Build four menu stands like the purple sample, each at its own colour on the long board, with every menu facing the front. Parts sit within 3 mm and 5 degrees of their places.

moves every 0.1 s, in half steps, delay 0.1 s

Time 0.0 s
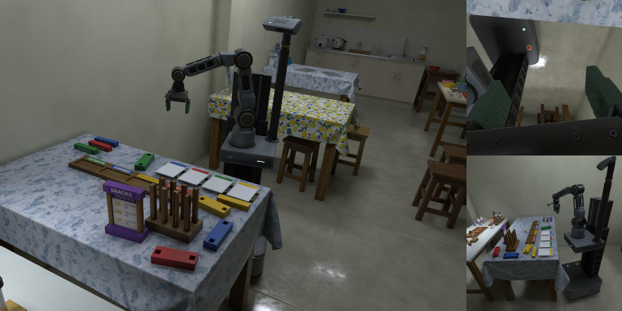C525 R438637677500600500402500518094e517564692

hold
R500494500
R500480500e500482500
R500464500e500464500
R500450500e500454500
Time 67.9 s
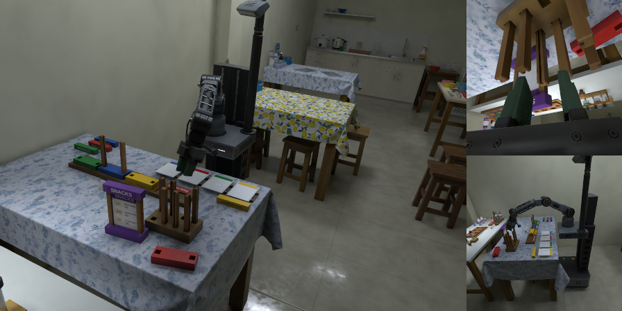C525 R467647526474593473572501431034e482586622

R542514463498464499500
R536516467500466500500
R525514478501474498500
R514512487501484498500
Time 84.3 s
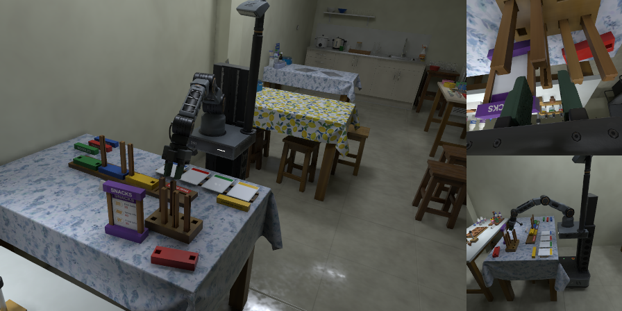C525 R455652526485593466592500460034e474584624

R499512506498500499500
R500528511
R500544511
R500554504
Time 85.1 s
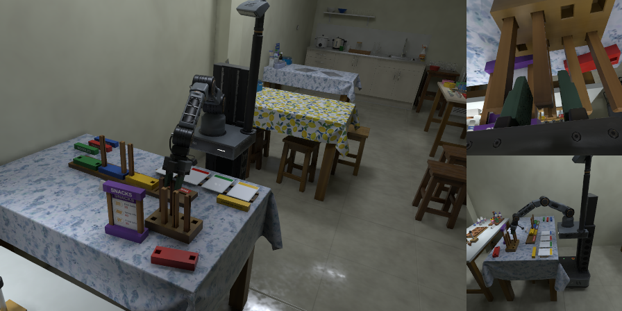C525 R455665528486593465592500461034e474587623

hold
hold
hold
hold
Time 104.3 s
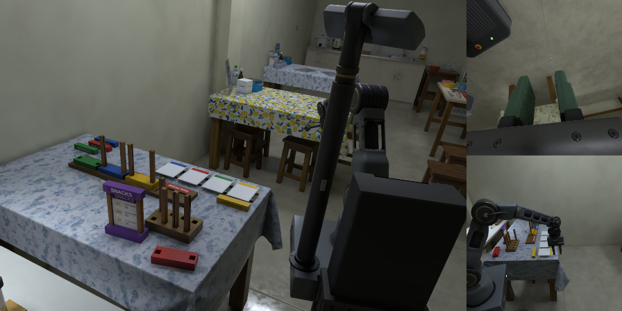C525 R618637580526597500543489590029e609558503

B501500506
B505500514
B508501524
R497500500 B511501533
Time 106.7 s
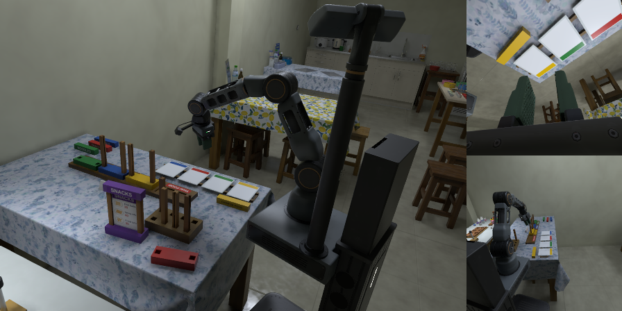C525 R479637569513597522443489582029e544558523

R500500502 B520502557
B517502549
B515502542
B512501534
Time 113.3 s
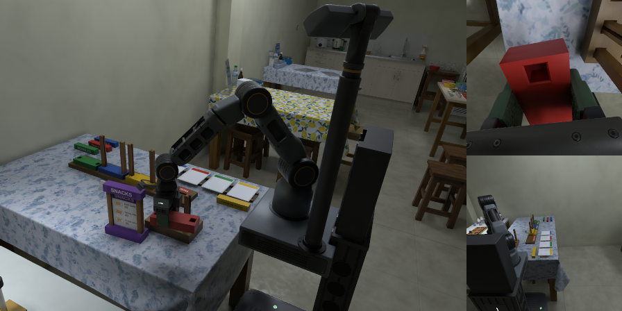C525 R457664481500600499522500598055e520563496

R486412574500506500500
R485426587501506498500
R482442599501506498500
R481458607
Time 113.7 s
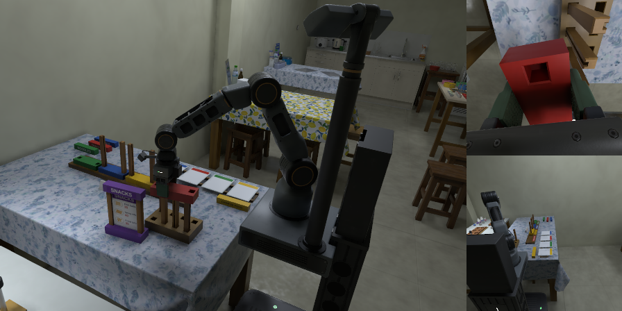C525 R455647497500600499526501597055e527557504

R481476613500504500500
R482490616500506500500
R482502616502506501500
R481510618502506501500
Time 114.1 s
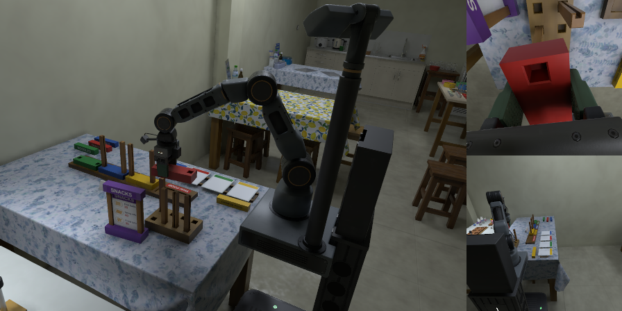C525 R451642521500600499529501596055e527557512

R480520615500506500500
R481528613500506500500
R481536611502506501500
R483546608502506501500
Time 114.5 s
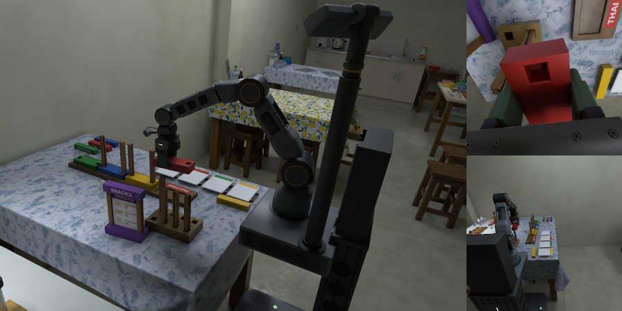C525 R446648548500600499534501594055e519564524

R483556602500506500500
R484568595500506500500
R486580585
R486592574502504501500
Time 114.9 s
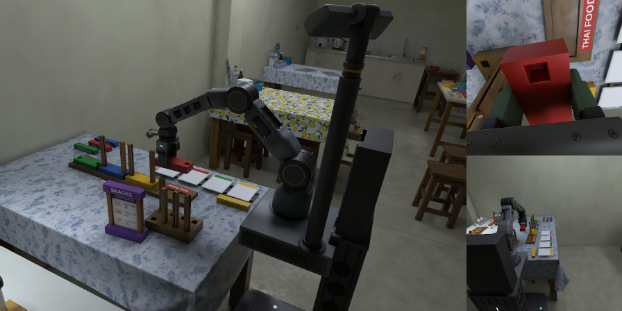C525 R443659566500600499537501593055e513572532

R489602558502506501500
R492608544502506501500
R495610528500506500500
R495604517
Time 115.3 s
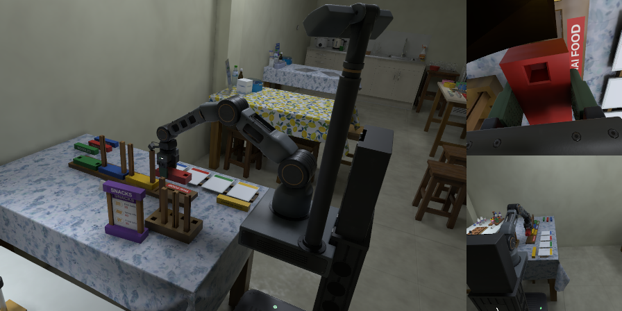C525 R441682578500600499541500591055e505591543

R497578507502504501500
R500550500
R501522498
hold
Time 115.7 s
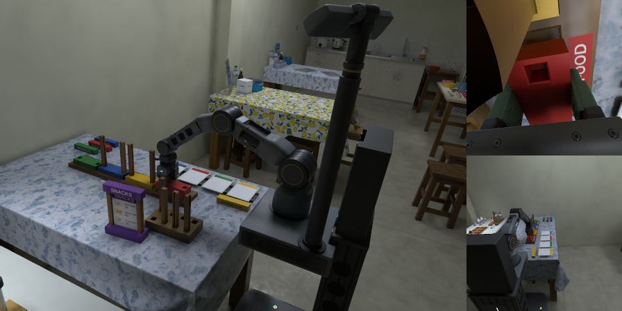C525 R441694579500600500543500590055e502598545

hold
R501500498
hold
R496504498498500499500
R494508500
R493512501
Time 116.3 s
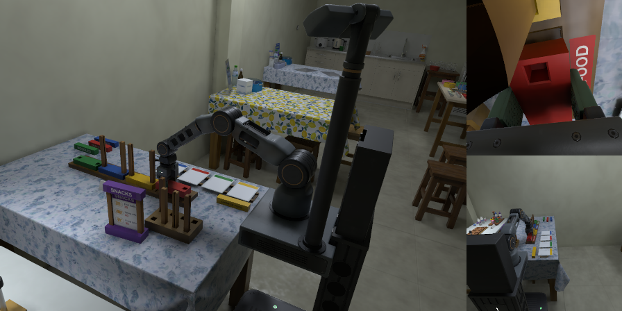C525 R440695579500600500543500590055e502599545

R496514500
R498514499
R500516500
R500514500
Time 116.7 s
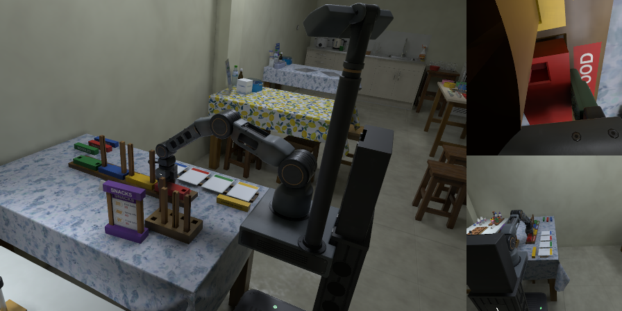C525 R439698579500600499543500590055e501602545

R502514501
hold
R500504500
hold
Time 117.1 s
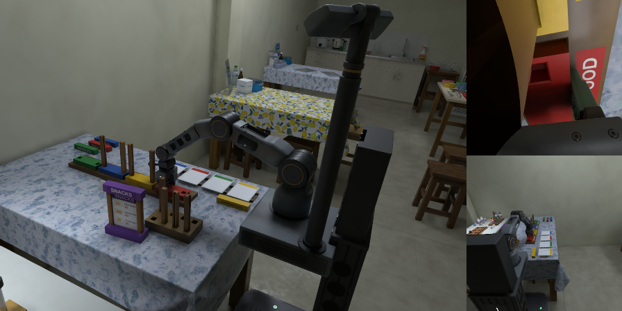C525 R439700579500600499543500590055e501603545

hold
R500504500500500500512
R500502500
hold
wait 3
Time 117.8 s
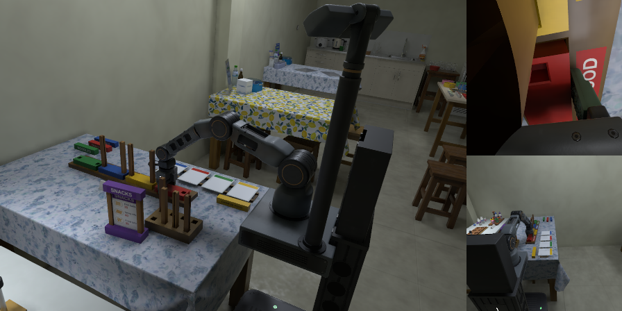C525 R439700579500600499543500590064e501604545

hold
hold
R500484500
R500466500500500500467
R500440500
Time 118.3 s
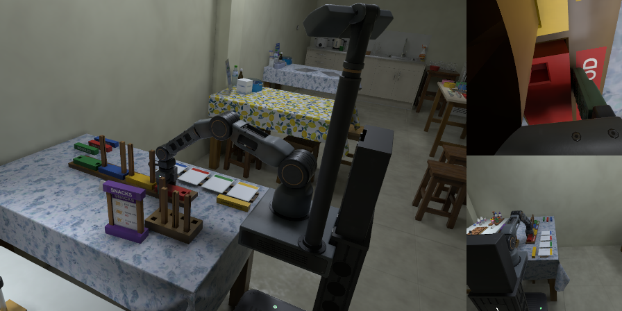C525 R439699579500600500543500590067e501603545

R501420498
R500400496
R502394490
R502390484
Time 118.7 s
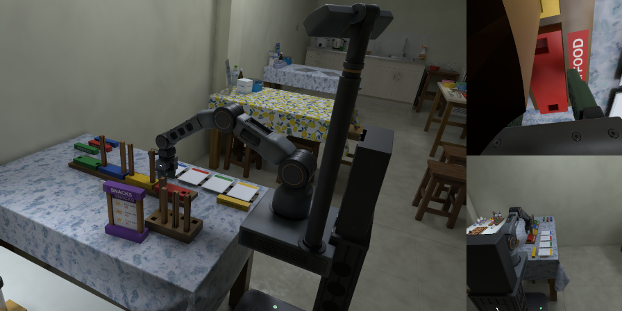C525 R439684579500600500543500590050e504593543

R506392476
R507394464500498500500
R510402450
R513416432
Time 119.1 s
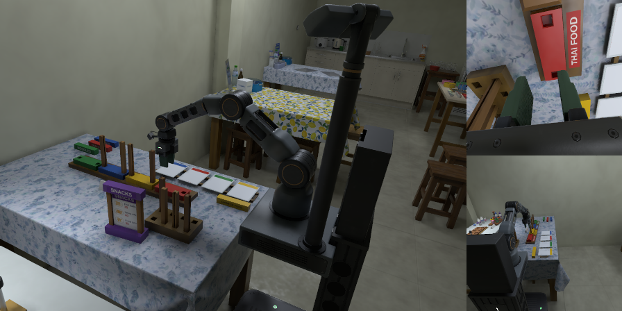C525 R441661574499600500542500591034e510579538

R515432417
R518454401499498497500
R521476394
R521494392
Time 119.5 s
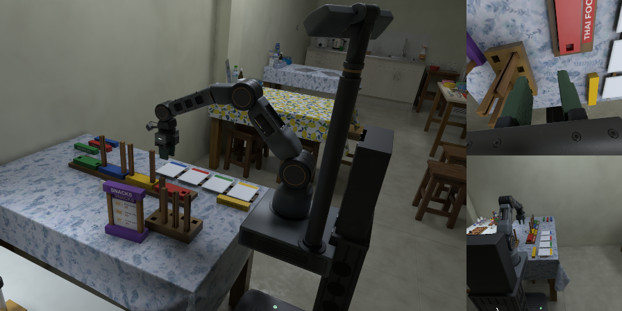C525 R444647557500600500541500591034e517567528

R521504394
R520512391500498500500
R520516391
R519520397
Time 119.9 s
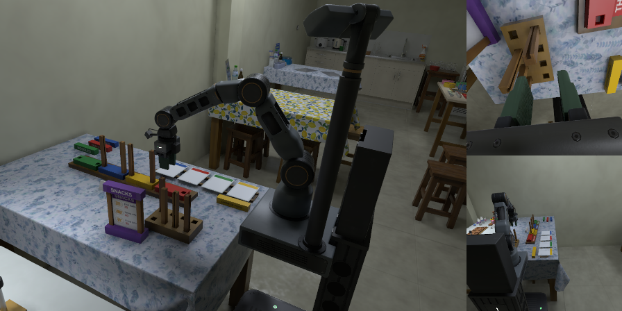C525 R448647534500600500541500591034e522561518

R518524410
R513524438
R508522466
R503514488
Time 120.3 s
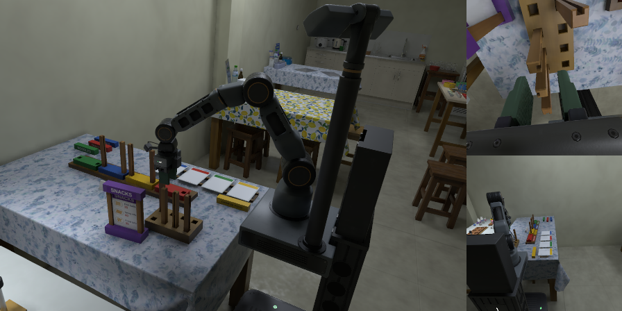C525 R452652515500600500540500592034e524559511

hold
hold
hold
R488512502499498502500
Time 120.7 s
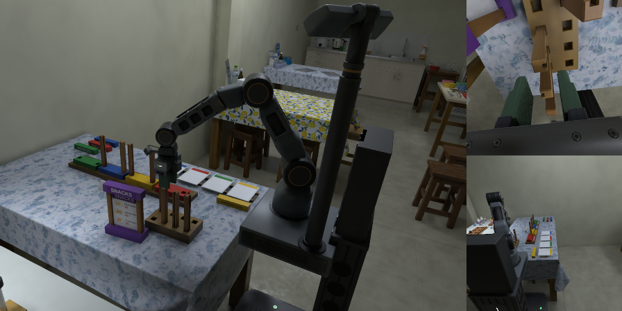C525 R453653514501600500540500592034e524559511

R479528504498498504500
R483548504
R493558501
R500552500
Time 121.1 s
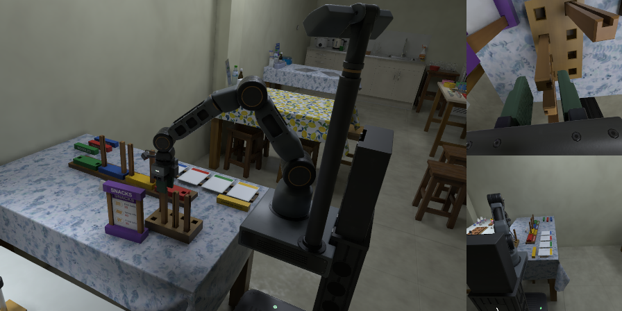C525 R449662515499600499539501592034e518563511

R500542500500500500466
R500524500
R502512501
hold
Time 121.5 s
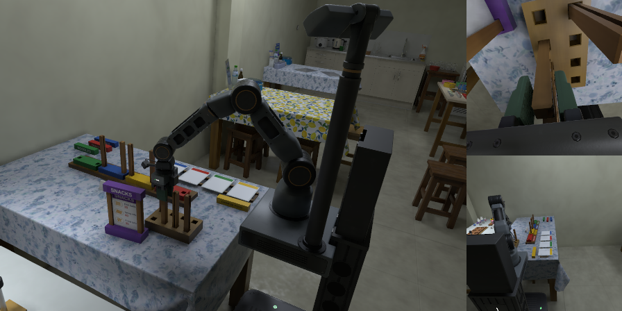C525 R449668515499600499539501592019e515565512

hold
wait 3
R500486500
R500468500
R500444500
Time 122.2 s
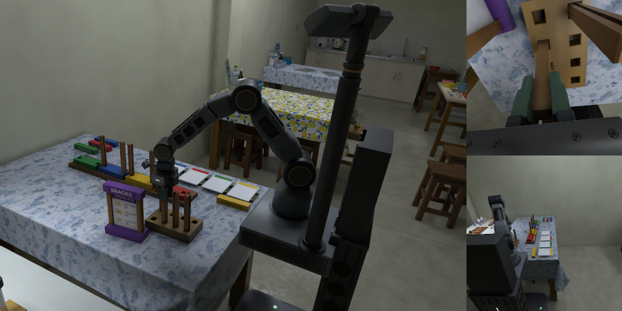C525 R450667515499600499539501592018e516565512

R500430500
R497428501500506500500
R495432502500514500500
R486432507500524500500
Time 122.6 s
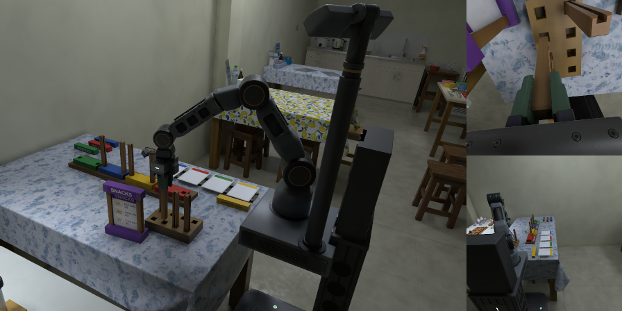C525 R450654515499600499541501591018e522560511

R475430513500532500500
R457438521500538500500
R441454527501538498500
R429476531501538498500
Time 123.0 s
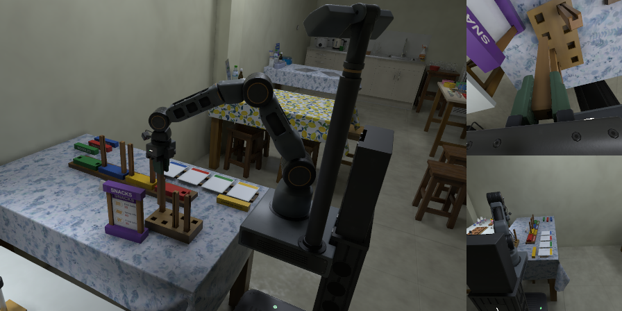C525 R444640517499600499560501580018e523560512

R423490533500538500500
R424502536499538502500
R424508537501538503500
R428514542502538501500
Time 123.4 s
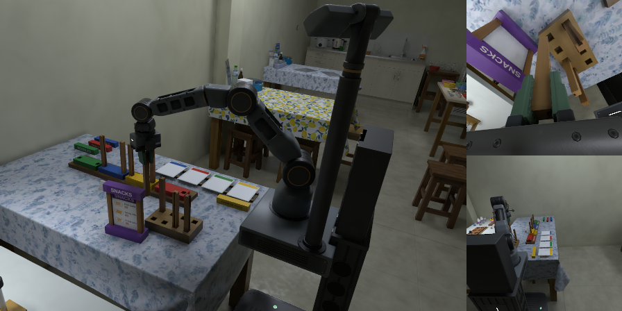C525 R429637524500600499579501561018e511570515

R432516549500538500500
R447518560499538502500
R462520571499538502500
R485518576502538501500
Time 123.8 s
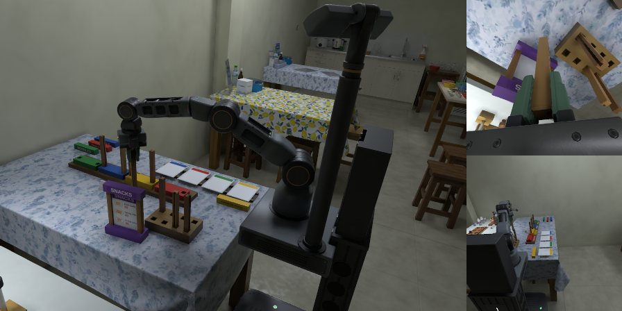C525 R415640534500600499593500537018e499587520

R505518580502538501500
R524516577500538500500
R537514572500538500500
R545514569500536500500
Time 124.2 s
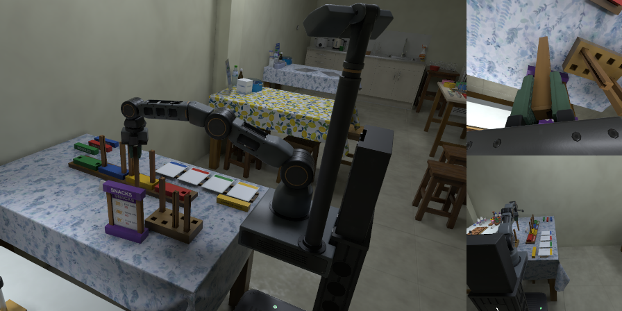C525 R415644550500600500600500509018e497595528

R550512567500536500500
R552516567500538500500
R549518564500538500500
R547524559500536500500
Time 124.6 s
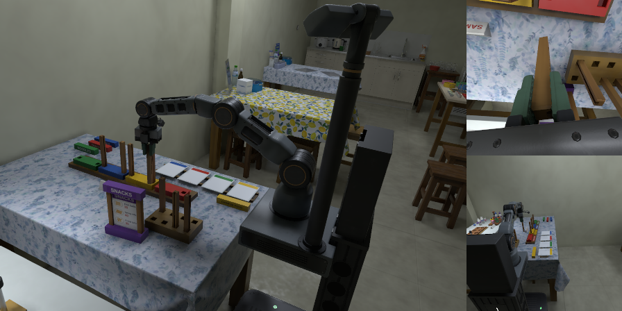C525 R427648567499600499598500479018e505585536

R541526552500532500500
R527526535501524498500
R514522519501514498500
R504514506500506500500
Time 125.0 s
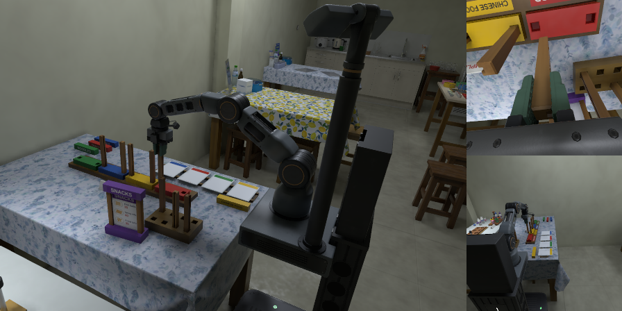C525 R433652575499600499592500460018e507584539

hold
hold
hold
R496498509503500499500
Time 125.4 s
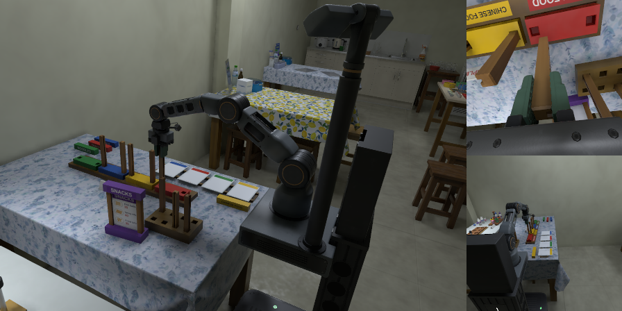C525 R434654576499600499591500458018e507584539

R491500520
R490506524
R491512522502500501500
R494512515
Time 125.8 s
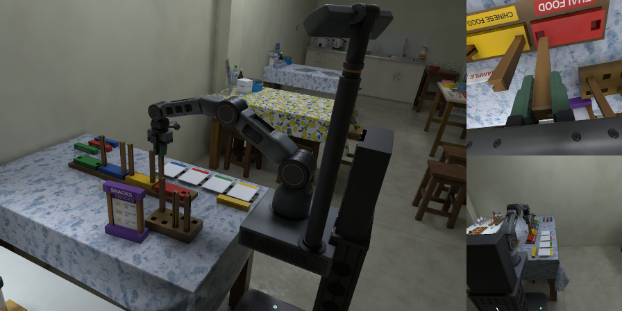C525 R432655580500600500591500457018e506587541

R497514507
R499518502
R500522500
R500524500
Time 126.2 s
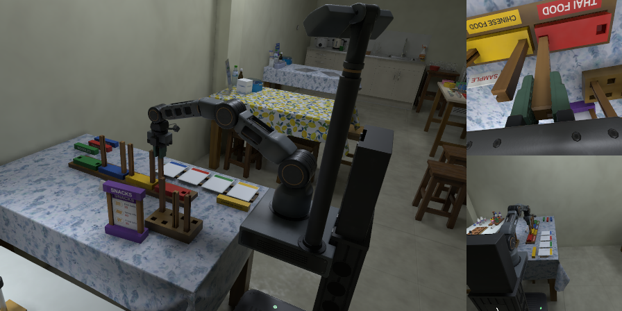C525 R432658581500600501591501458018e505590542

R500524500
R500524500
R500522500
R500516500
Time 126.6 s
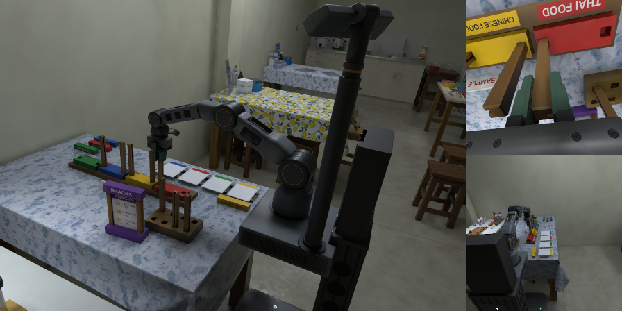C525 R432663581500600501591501458018e504592542

hold
hold
R500500500500500500511
hold
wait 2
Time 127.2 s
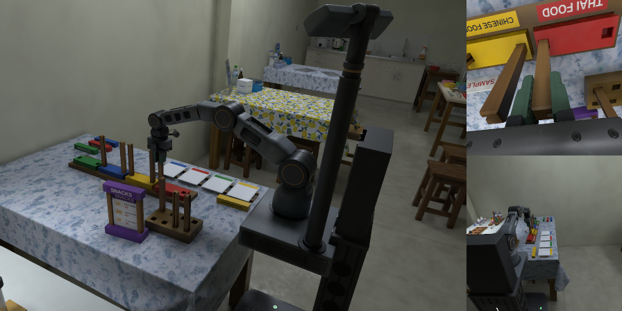C525 R431664581500600501591501458018e504593543

R500498500
hold
hold
hold
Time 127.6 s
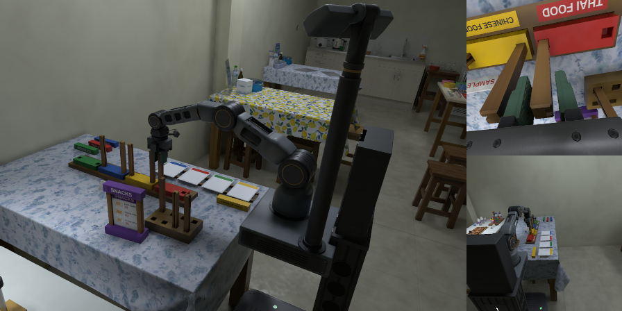C525 R432664581499600501591501458029e504592542

R500486500
R500468500
R500446500
R500436500500500500506
